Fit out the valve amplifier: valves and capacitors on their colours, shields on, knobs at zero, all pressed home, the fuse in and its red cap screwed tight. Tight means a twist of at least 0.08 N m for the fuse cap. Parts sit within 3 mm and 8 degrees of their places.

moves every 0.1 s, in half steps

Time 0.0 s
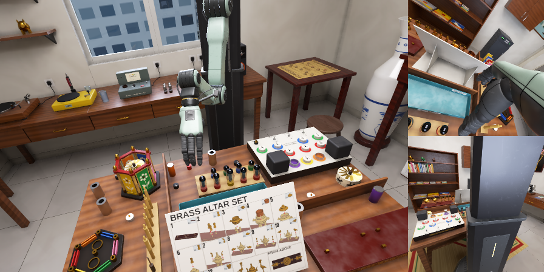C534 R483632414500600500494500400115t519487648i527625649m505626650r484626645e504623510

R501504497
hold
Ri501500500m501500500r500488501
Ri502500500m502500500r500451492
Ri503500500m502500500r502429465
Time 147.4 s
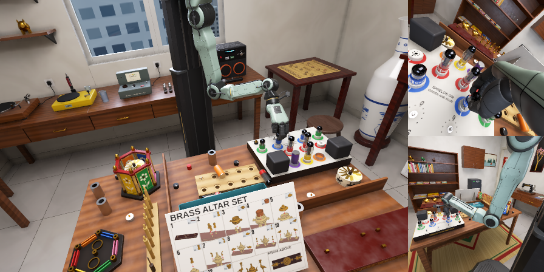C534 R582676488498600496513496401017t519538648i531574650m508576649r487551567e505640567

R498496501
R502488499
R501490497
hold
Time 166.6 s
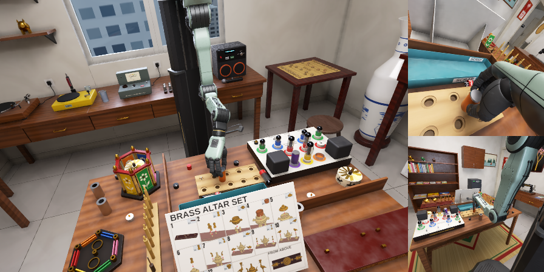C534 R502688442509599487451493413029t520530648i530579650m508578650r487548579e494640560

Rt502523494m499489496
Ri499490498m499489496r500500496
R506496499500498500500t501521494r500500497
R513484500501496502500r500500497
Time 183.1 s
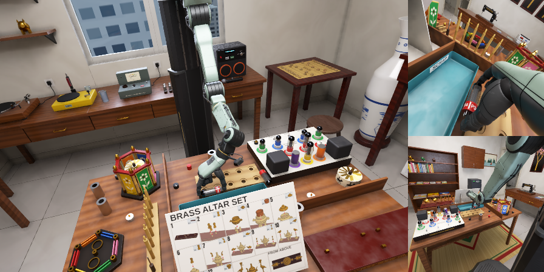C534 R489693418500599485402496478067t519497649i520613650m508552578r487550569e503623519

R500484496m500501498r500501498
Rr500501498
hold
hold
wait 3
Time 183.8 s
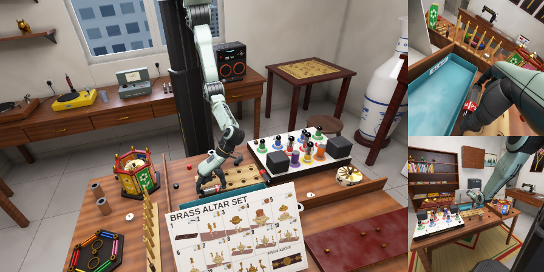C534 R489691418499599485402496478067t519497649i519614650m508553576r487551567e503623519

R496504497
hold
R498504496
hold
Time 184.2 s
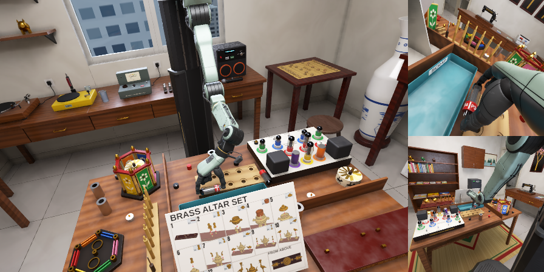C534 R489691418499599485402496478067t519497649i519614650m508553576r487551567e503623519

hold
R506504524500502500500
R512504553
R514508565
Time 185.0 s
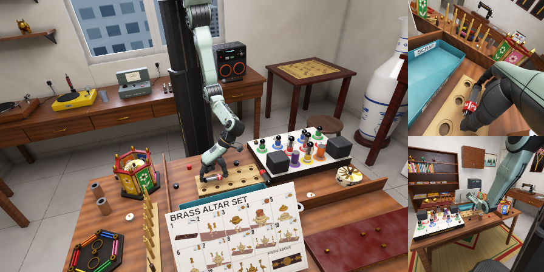C534 R493695439500599485402497480067t519497649i519614650m508553576r487551567e501633539

R503522510
R502520499
R500514496
R500508496
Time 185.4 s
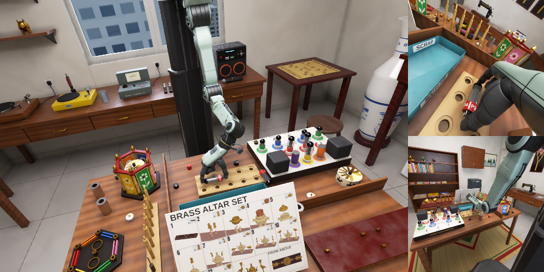C534 R493698440500599485402497480067t519497649i519614650m508553576r487551567e501634539

hold
hold
hold
R501506497t500505501i500496501
R501508497t501500500i500499500
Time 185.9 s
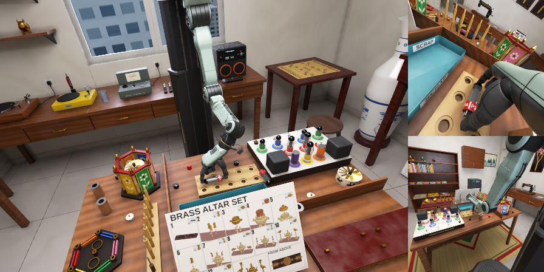C534 R493698440500599485402497480068t519497649i519614650m508553576r487551567e501634539

Rt500499500i500501500
R501504497t500499500
Rt500499500i500501500
R501500497t500499500i500501500
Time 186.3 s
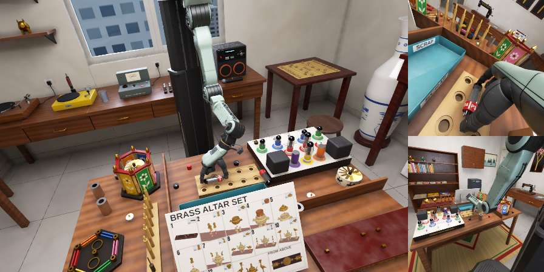C534 R493698440500599486402497480071t519495649i519616650m508553576r487551567e501634539

R501488497t500496500i500505500m500500501r500500501
R502474499t500495499i500506499m500499506r500498506
R506458499500496500500m500500507r500499507
R514450497502490499500m500500507r500500508
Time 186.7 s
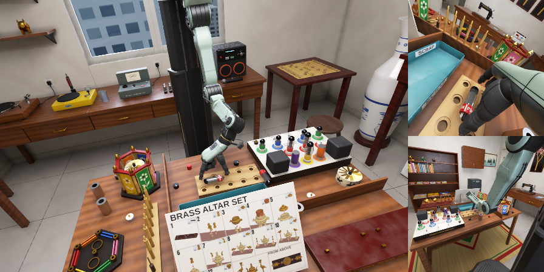C534 R494690440500599485402497478078t519491648i519622649m508553582r487550573e501634540

R527464495502480499500m500500507r500499507
R537486494503472501500t500499500m500500506
R544498493503466501500r500499503
R546502494503464501500
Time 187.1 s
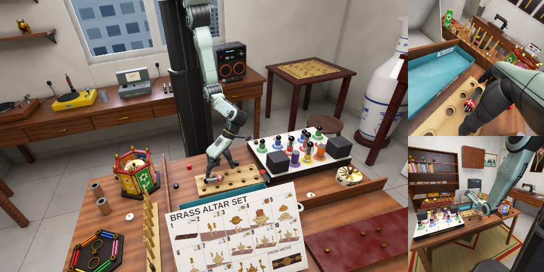C534 R502686439503599488410497457079t519489648i519622649m508553589r487549579e502635543

R547504495504466498500r500500501
R547504495503466496500
R546504494501464497500
R545504494501464497500
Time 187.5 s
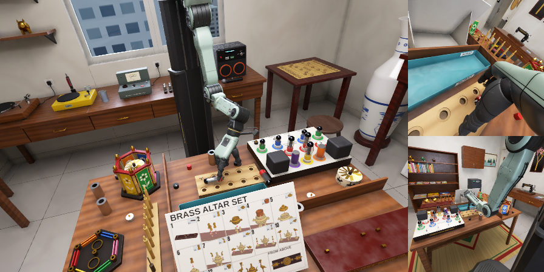C534 R513686439507599491425499434079t519490648i519622649m508553589r487548580e502636547

R545506494501466497500
R545506494501466497500
R545504494501464497500
R545504494500464496500
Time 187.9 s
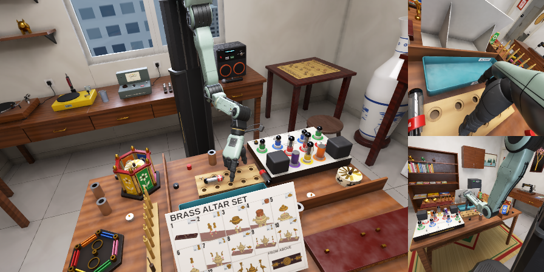C534 R524686438510599494446500416079t519490648i519622649m508553589r487548580e502637549

R545504494500466496500
R545504494500466496500
R545504494500466496500
R542504494497466495500
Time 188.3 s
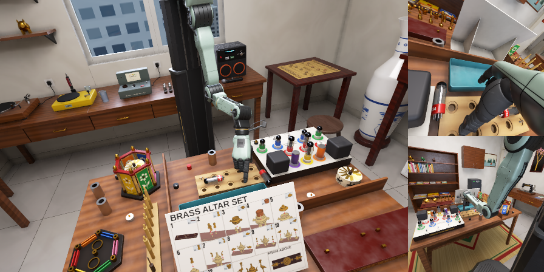C534 R535686438513599497470501405079t519490648i519622649m508553589r487548580e502637549

R542504494497464495500
R543504495499464494500
R542504494499466494500
R542504494499466494500
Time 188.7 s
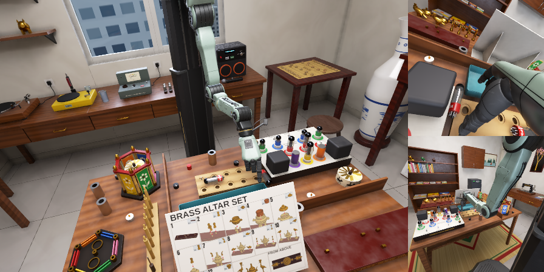C534 R545686438517599500498500400079t519490648i519622649m508553589r487548580e502636548

R540502495497466495500
R536502495497470495500
R527504495499478494500
R516504496500486496500
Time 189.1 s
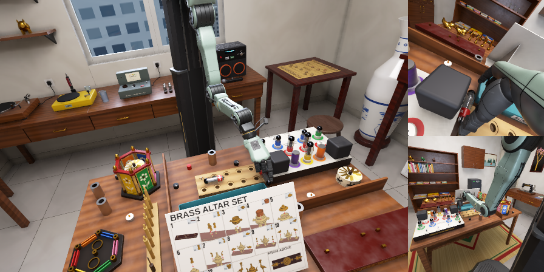C534 R553686437520598502518498402079t519490648i519622649m508553589r487548580e502636545

hold
R501502497499498498500
hold
hold
hold
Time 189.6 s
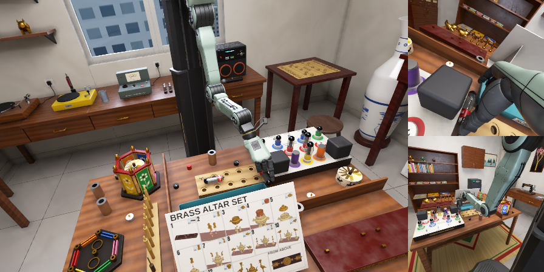C534 R554686437521598502520498402079t519490648i519622649m508553589r487548580e502635544

hold
R499512498
R497524499
R497534499
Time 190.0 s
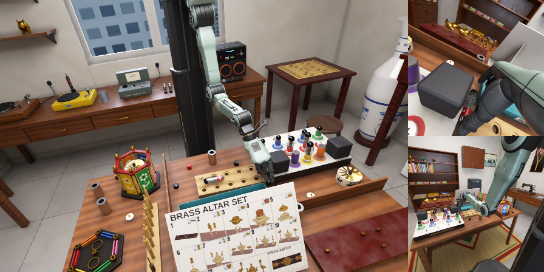C534 R554689437521598502520498402079t519490648i519622649m508553589r487548580e502635545

R497538499
R499536498
R499534498
R499528498
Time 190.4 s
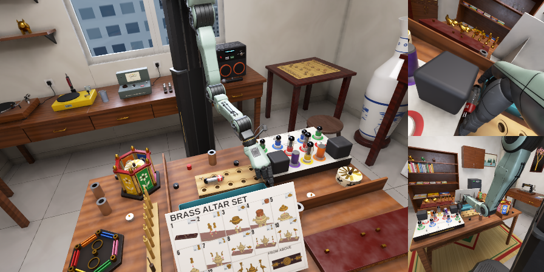C534 R554696437521598502520498402079t519490648i519622649m508553589r487548580e502635544

R499522498
R499512498
hold
hold
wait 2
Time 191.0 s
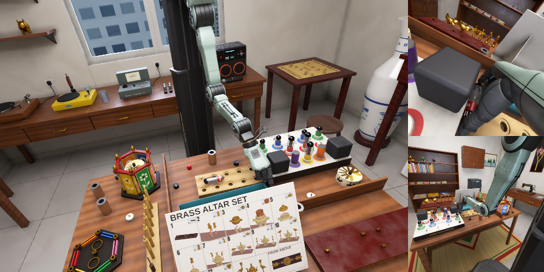C534 R554698437521598502520498402079t519490648i519622649m508553589r487548580e502635544

R497502499
R496502500
hold
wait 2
Rt500505501i500494501
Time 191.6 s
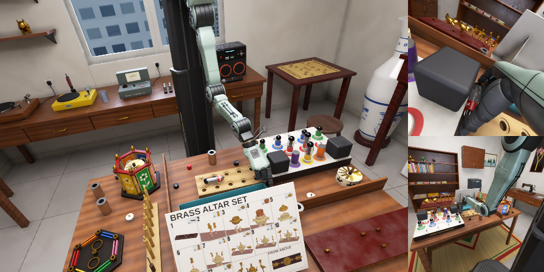C534 R553698437521598502520498402079t519490648i519622649m508553589r487548580e502636545

Rt500506501i500492501
hold
Rt500503500i500495500
Rt500499500i500501500
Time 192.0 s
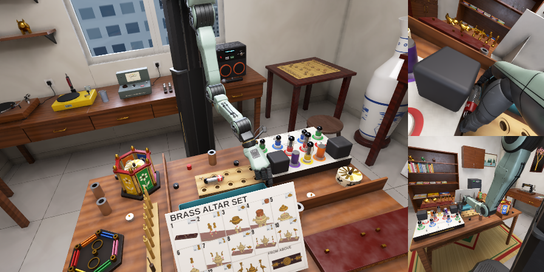C534 R553698437521598502520498402070t519495649i519614650m508553589r487548580e502635545

Rt500503501i500497501r500500499
Rt500508501i501492501m500500496r500500497
Rt500512502i501487502r500500496
R498502496i501489501
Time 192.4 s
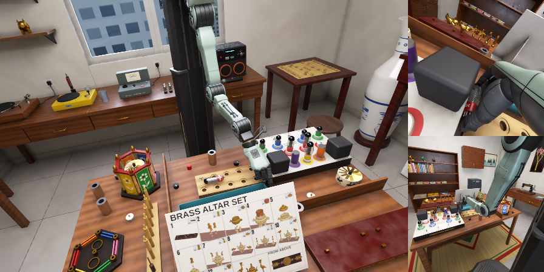C534 R553698437521598502520498402068t519496649i520613650m508553586r487549577e502635545

R495498496m500500496r500500497
R491490496r500500497
R487480498m500500496r500500497
R486478496m500500496r500501497
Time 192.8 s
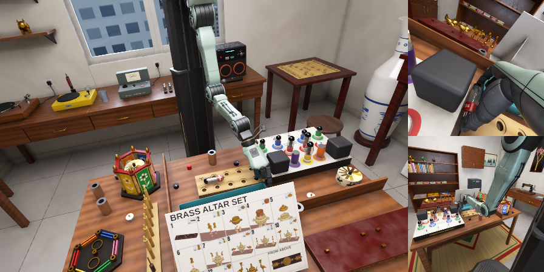C534 R552695437521598502520498402068t519496650i520612650m508553582r487549573e501636545

R489484497t501511501i500490501r500501497
R492488498m500500497r500501497
R495486498m500500497r500501497
R499488498
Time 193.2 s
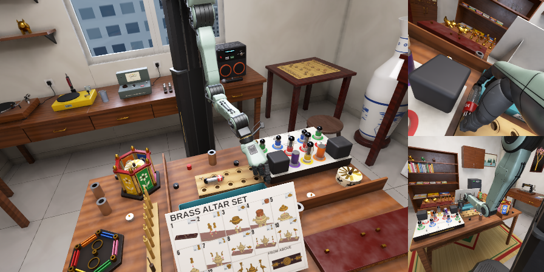C534 R550691437521598502520498402068t520496649i519612650m508553578r487550570e501636545

R499496498m500501498r500501498
hold
hold
R491502500501486502500
